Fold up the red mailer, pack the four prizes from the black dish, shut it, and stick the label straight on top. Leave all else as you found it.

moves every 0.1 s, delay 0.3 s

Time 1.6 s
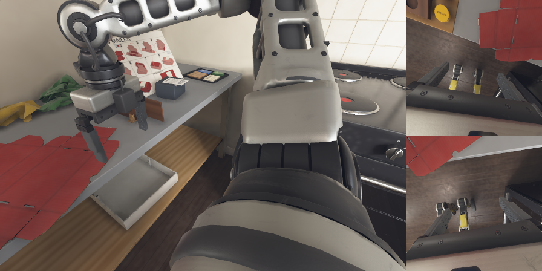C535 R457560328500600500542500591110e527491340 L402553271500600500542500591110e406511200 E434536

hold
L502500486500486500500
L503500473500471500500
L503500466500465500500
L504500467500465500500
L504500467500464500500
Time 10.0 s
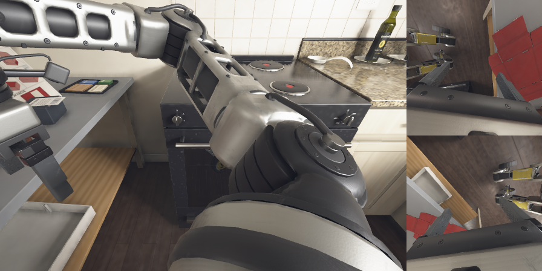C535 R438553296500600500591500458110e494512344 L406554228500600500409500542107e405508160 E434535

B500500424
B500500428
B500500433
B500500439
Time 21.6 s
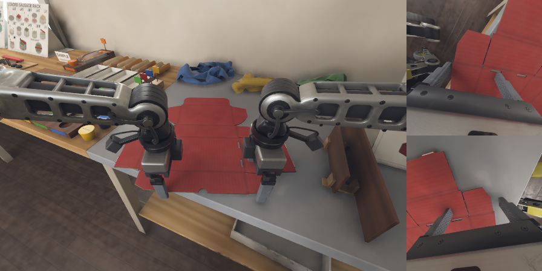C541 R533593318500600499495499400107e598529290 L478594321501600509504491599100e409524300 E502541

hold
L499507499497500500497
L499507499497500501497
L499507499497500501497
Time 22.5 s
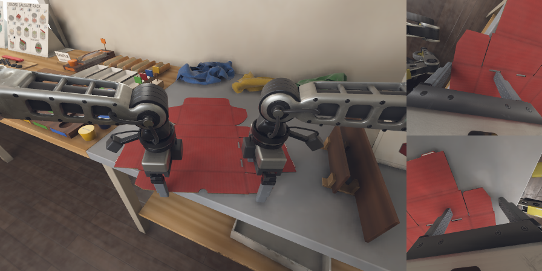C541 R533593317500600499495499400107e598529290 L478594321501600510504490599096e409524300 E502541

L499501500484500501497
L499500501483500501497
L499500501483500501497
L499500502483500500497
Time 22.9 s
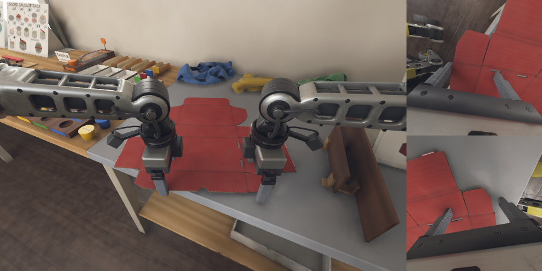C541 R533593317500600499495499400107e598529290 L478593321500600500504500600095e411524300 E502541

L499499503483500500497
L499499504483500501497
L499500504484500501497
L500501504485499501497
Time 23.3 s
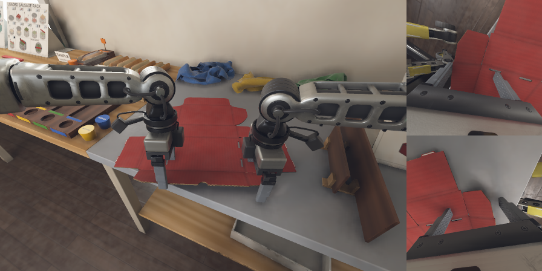C541 R533593318500600499495499400107e598529290 L478591322500598479504521598092e415526302 E502541

L500502504486499501497
L499502505486499501497
L499503505487499501497
L499503504489499501497
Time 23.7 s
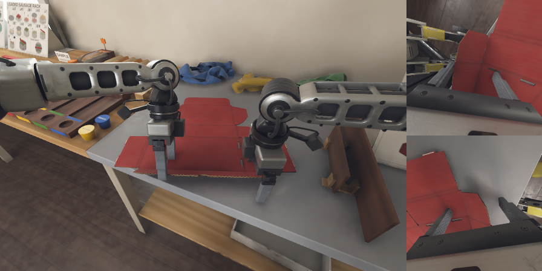C541 R533593318500600499495499400107e598529290 L478588323498592461504539592086e421528305 E502541

L499503503493499500497
L499502500499499500524
L499501493508500500500
L499500488515500500524e474484491
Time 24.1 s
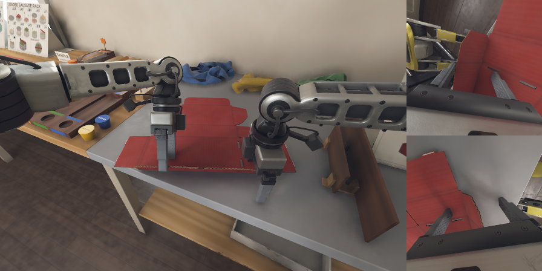C541 R533593318500600499495499400107e598529290 L478587325498585447504553585080e426530306 E502541

L498507490517499500500
L499507493518499499500
L500508497519500499500
L500508498519500499500
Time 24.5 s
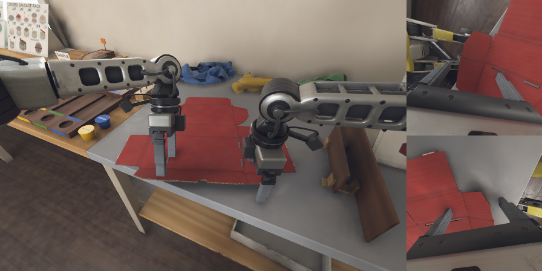C541 R533593317500600499496499400106e598529289 L478587321498592460504540592106e418525303 E502541

L500509498519500499500
R500503500 L496509499517500500500
R500499500500500500500e500497500 L479506500510500500500
R499497500501500500500e500495500 L466502502
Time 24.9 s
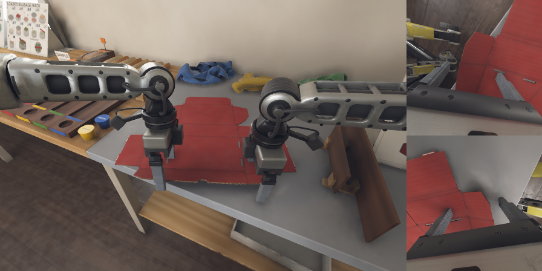C541 R533593317500600499496499400107e598529289 L478590320500599488504512599106e411523300 E502541

R499496500e499495500 L475500501
L491500500
hold
R500499501
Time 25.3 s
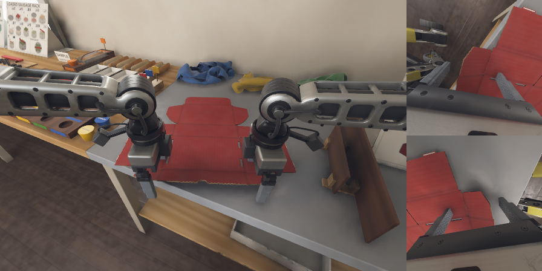C541 R533593317500600500495500400107e598528289 L470593320500600501504499600106e403523295 E502541

hold
hold
hold
R500500499500500500473 L500501500500500500474
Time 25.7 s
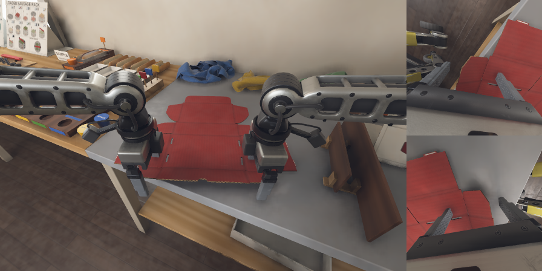C541 R533591317500600500495500400107e598526289 L467591320500600500504500600106e401522294 E502541

R500500498500501500500 L501500501500501500500
R500499497500502500460 L501499501500502500460
R500499495500502500460 L500499498500502500460
R500499493500501500460 L500500495500501500460e498497499
R500500495500500500460 L499502494499500500460e499496499
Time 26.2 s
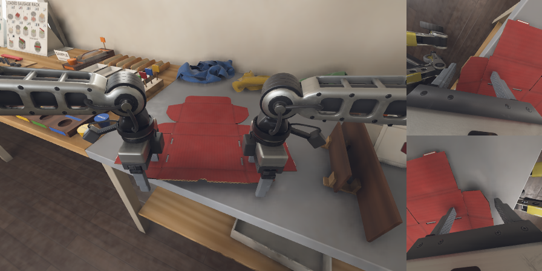C541 R532591317500600500495500400066e598526289 L468591320500600500505500600065e402522294 E502541

L499509494e501501501
R500507495 L499508493
R500503494 L499504492
R500501494 L499502492
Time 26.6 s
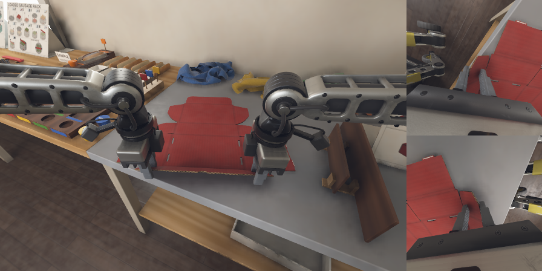C541 R532589316500600503492503400024e599525289 L468589321501600504505496600023e401521294 E502541

R500499497 L499500497
R501497502 L499499502
R501497507 L499498507
R501499513 L500500511
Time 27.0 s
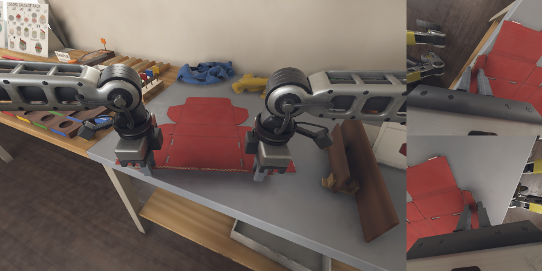C541 R532587316500600505492505400014e599524288 L468587320501600505504495600014e400520293 E502541

R501497519496499500500 L500498518496501501500
R502498513485499501500 L501499513485500502500
R504500506473499501500 L502502505473500502500
R505504502465500501500 L504505501465500502500
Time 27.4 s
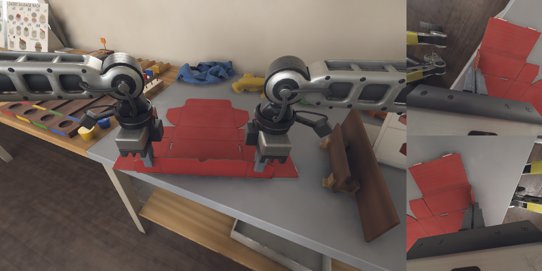C541 R533584319500600501493501400002e598523289 L468584323501600501506499600002e402519294 E502541

R505505499462500501500 L504506498462500503500
R506506496463499501500e462519517 L504507495463500503500
R506507495467499501500e461513514 L504507493467500502500e546520515
R505504494479499500500e475506508 L503505491479500502500e530509509
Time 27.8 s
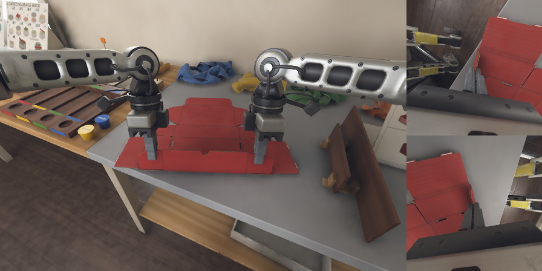C541 R534584323497592461494461408002e586529296 L470584327498592461506539592002e418526303 E502541

R504501493494500499500e497496502 L502502491493500502500
R502498491511500499500 L500499491510500501500
R501495492523499498500 L499496491523500500500
R501494491532499498500 L498494490532501500500
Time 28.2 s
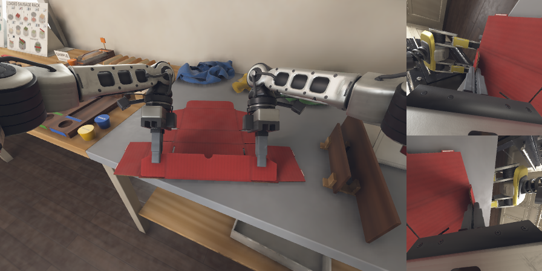C541 R536586320496570429497429430002e577532300 L471586324497570429504571570002e430531307 E502541

R501495489536500498500 L498495489536501500500
R501495489538497498500e538480475 L498496488537503499500e461479478
R501496490538492499500 L498497489538508498500
R501497493534481499500 L498498492534519499500
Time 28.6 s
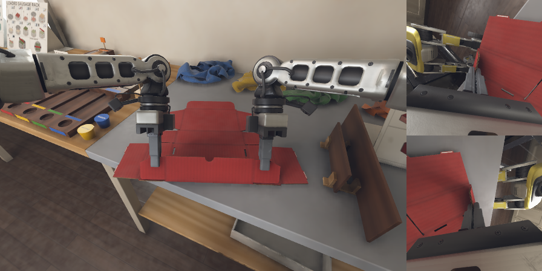C541 R536584317497587451496451413002e589523295 L472584320499587452504548587002e417522303 E502541

R500498498526467498500 L500498497526533501500
R498498504516456495500 L502499503516544505500
R496498508507449492500e496495502 L504499508508551508500e504495501
R493498509502446491500e492494505 L506499509503554509500e508495504
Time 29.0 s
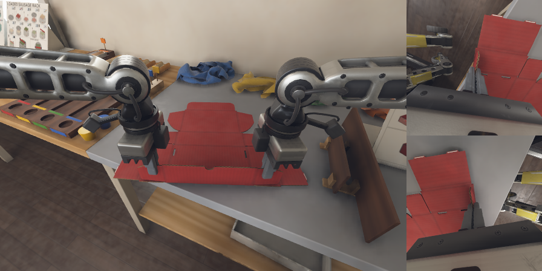C541 R536584313500600507515507401002e603517284 L472584316501600507524493597002e402515294 E502541

R492498508500446490500 L508498507501554510500e511496506
R490498507500446490500 L510499505501554510500e510497506
R489499504500446491500 L511499503501555510500
R488499502500447491500 L511499501501553509500
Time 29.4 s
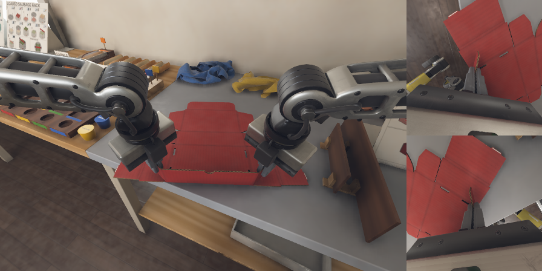C541 R534583315501599517578510438002e600516286 L474583319502599517584490554002e405514295 E502541

R489500500500448491500 L511500498501551509500
R490500498500454492500 L510501497501546508500
R492500497500463494500e493496503 L508501497501538506500e507497503
R494500497500474496500 L505501497500526504500
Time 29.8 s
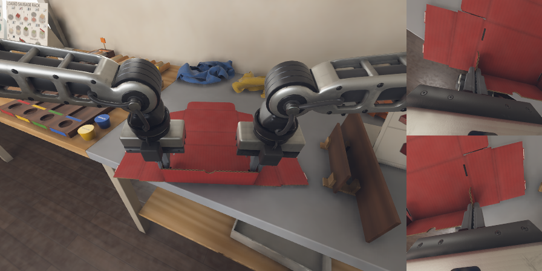C541 R529583317501599517599497511002e596515289 L479582319501599517598503479002e409513297 E502541

R496500498500486498500 L503500498500513502500
R500499500501503501500 L500500500501497499500
R504499502503524505500 L496499502502476495500
R507498502505540509500 L493498502504460491500
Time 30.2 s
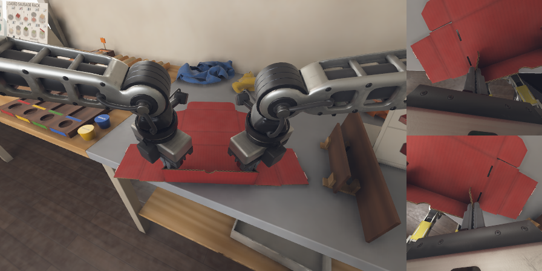C541 R526583316501598517582489556002e594514290 L481583318501598517576511436002e411513298 E502541

R510498500508547511500 L491499500507453489500
R509499498508543511523 L491499499507457489523
R506499498505529508500 L493499499505470492500
R506492500501514504519e507495494 L493492501501485496528
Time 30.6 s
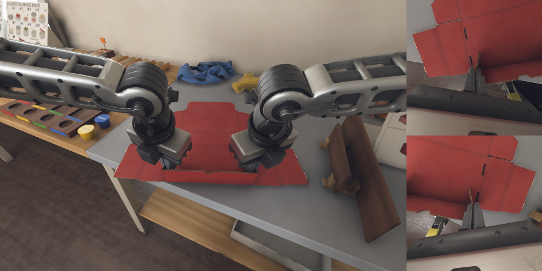C541 R529582316501597522598494520002e597515288 L479582319501597522595506471002e408513296 E502541

R511477502495502501500e510488489 L490477503495498499500
R520472509490496500533 L481471510490505500533
R531482520487494501500 L471482522487507500500
R538495529486494501534 L464495532486506500534e488505492
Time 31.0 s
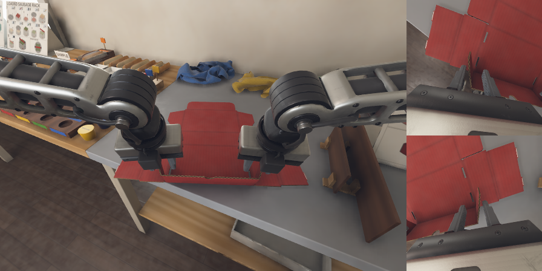C541 R532580316501596527599503484039e601513284 L476580318501596527600497507039e404512294 E502541

R540501531486494501500 L462502534486506501500
R533509525489495501504 L469509528489505500504
R519521514494497500500 L482522515493503500500
R507525505 L493525505
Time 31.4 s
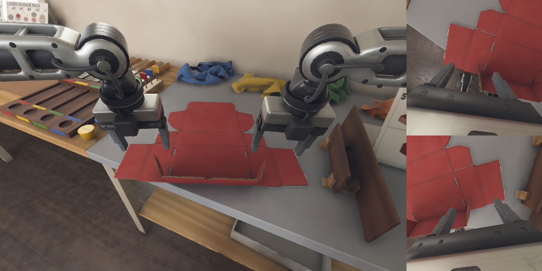C541 R545573325498600509600503491103e606515280 L463573329503600509600497499103e398513290 E502541

R501514501 L499514501
R500503500500500500500
L500500500
hold
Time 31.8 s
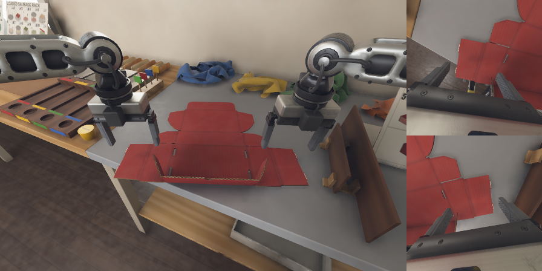C541 R553581330497600500600503495106e607519281 L456581335503600499600497495106e398518291 E502541

L500500500
hold
R500505500 L500504500
R500514499 L501513501
R500521499 L501521501
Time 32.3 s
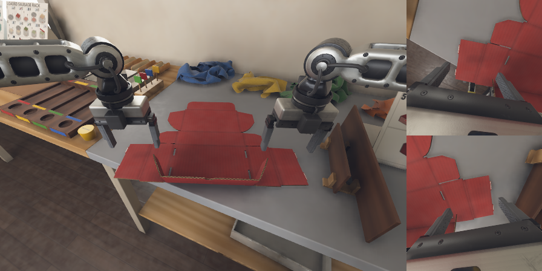C541 R553581330497600500600503495106e607519281 L456581335503600500600497495106e398518291 E502541

R501523499500501500500 L500524500500501500500
R500521499 L500522500
R500517500 L500517500
R500513500 L500513500
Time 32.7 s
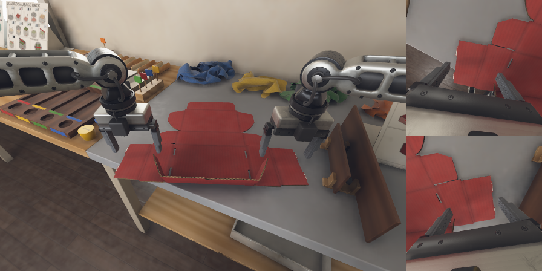C541 R553588330497600500600503494106e607523282 L457588335503600500600497495106e399521292 E502541

R501510500e499501501 L500510500
R499507500500500500497 L502508500500500500497
R497507500 L503508500
R496507500500500500497 L504508500499500500497
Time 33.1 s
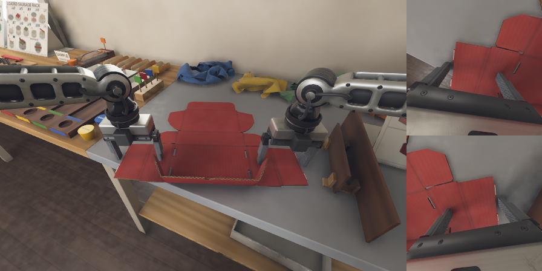C541 R553594330497600500600503494105e606525282 L457593335503600500600498494106e399524293 E502541

R497507500500500500497
L503508500500500500497
R498507500499500500497
L502508500499500500497
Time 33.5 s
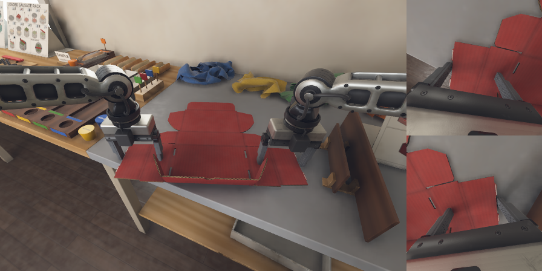C541 R552594330497600501600503494100e606524283 L457593336502600500600498494100e399524294 E502541

R499507500499500500497
hold
R498507500499500500497
hold
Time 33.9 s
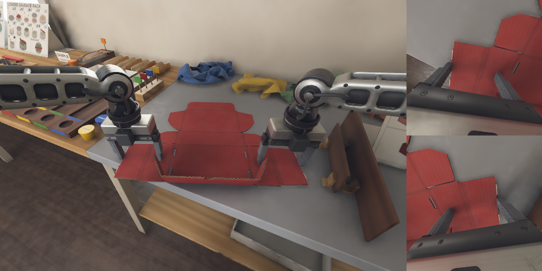C541 R552594330497600501600503494099e606524283 L457593336503600500600498494097e400524294 E502541

R498507500500500500497 L502508500500500500497
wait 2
R498506500499500497497 L501507500500500503500e506496504
R499504500499500493500 L501505500500500507500
R499503500499500491500 L501504500500500509500
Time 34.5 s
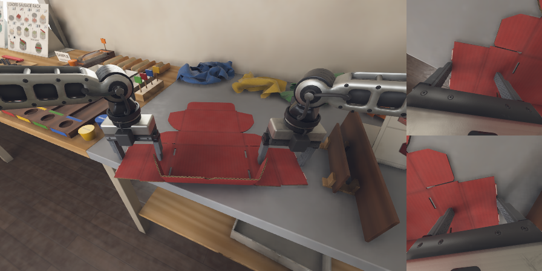C541 R552594330497600501600503494097e606524283 L457593336502600500600498494097e399524293 E502541

R498502500499500490500 L502503500500500510500
R498501500499500488500 L502502500500500512497
R497500500499500487497 L503501500500500513500
R497500500499500487497 L503501500500500513497
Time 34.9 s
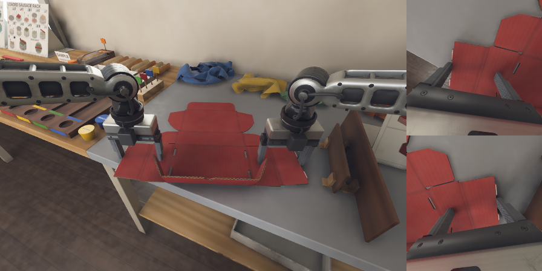C541 R552593330506600500600494494097e603522286 L457592336495600501600505494097e403521296 E502541

R496500500499500487500 L504501500500500513500
R496501500499500487497 L504501499500500513497
R496501500499500488497 L505501499500500513497
R496503500499500493497 L505502499500500513497
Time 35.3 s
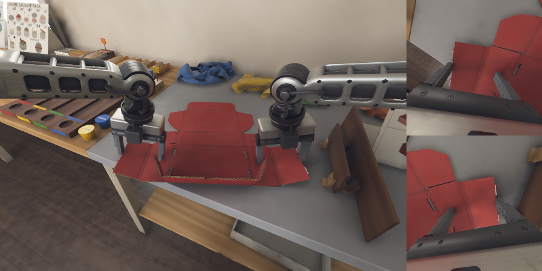C541 R552590330523597499597477494095e595519291 L458590336478597502597522495095e411518300 E502541

L506502499500500512497
R498506500499500500497 L506503499500500511497
L506504499500500510497
R498506500500500500497 L506504499500500510497
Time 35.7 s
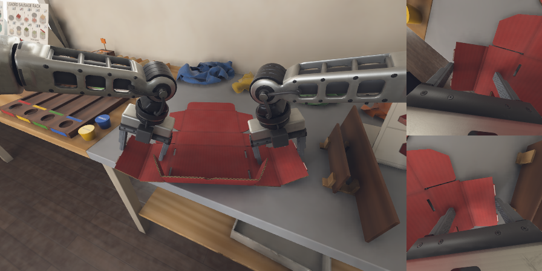C541 R551589330535594499593465495092e590518294 L459588335460592503592540495091e421516303 E502541

L505505499500500509497
R498507500499500500497 L505505499500500509497
L505505499500499508497
R498507500499500500497 L504504499499499505497
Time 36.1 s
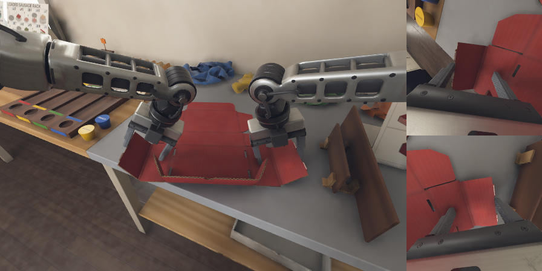C541 R551588330536593499593464494090e590518294 L461586335446584504584554495085e430515306 E502541

L501503500499500500525
R497506500500500501497 L494501500499500491500
R497506500500500500500 L493502500499500483500
R496506500499500499497 L496506500498500480500
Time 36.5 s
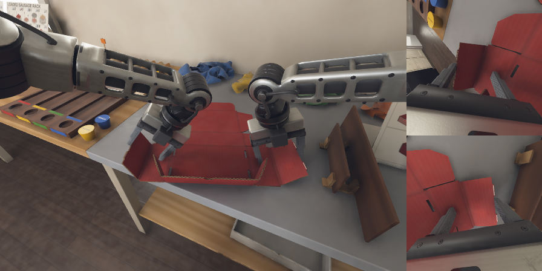C541 R551588330536593498593464494089e589518294 L462585335438578504578562496080e434515306 E502541

R495505500499500496500 L497508500499500481500
R496504500499499494497 L496509501499500482500
R497504500500499494500 L496509501499500482500
R497504499499500495497 L496509501499500482500
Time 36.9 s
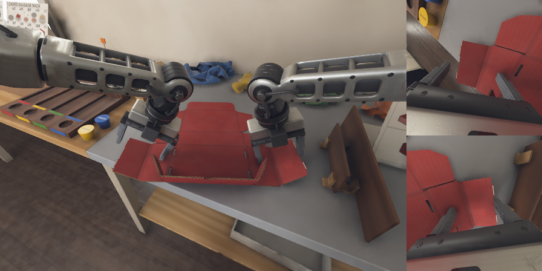C541 R551588330538593498592462494086e587518295 L458586335456590502590544495106e419515302 E502541

R497504499499500495500 L497509500499500482500
R497504499499500495497 L498513500499500482500
R497504499499500495500 L499516501499500484500e478511487
R497503499499500493497 L500512501500500490500
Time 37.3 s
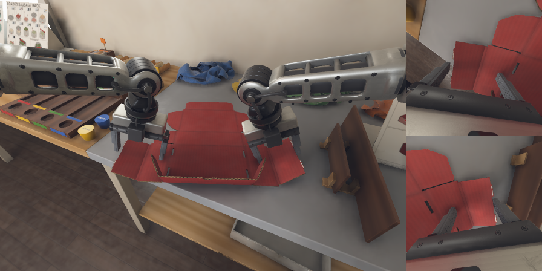C541 R550588330544590498589456495083e584517296 L457589335478598501597522495106e409518299 E502541

R496503500499500492500
R495503500499500491497
R495503500499500492500
R496502499499500495497
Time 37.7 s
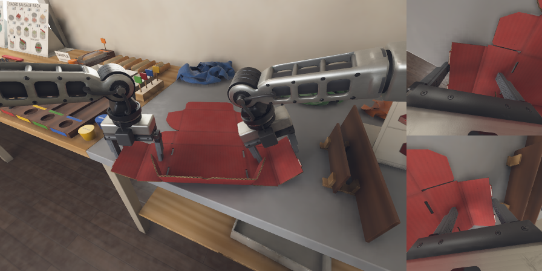C541 R549587330554584497584446495079e578517298 L457593335501600501600499494106e400522293 E502541

R498501499500500500525
R505499499500500508500
R507502499500499516515
R508504499500499518500
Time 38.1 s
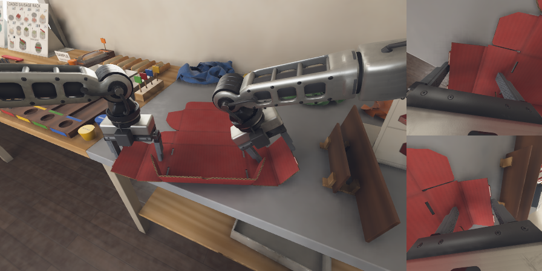C541 R548586330562578497578438495076e573517300 L457593335501600500600499494106e400522293 E502541

R506506499500499518500e533500486
R504508500500500518500
R503509500501500518500
R503509500501500518500
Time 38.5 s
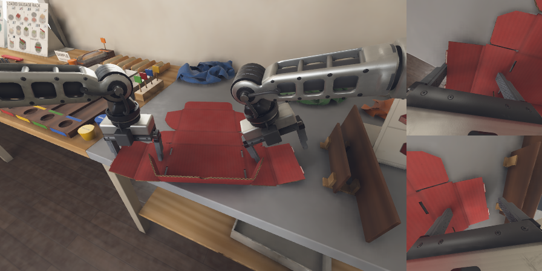C541 R551585330544590498589456495106e587516294 L457593335502600500600498494106e399522293 E502541

R503508500500500518500
R502509500500500518500
R501509500501500517500
R501507500500500511500 L499500500
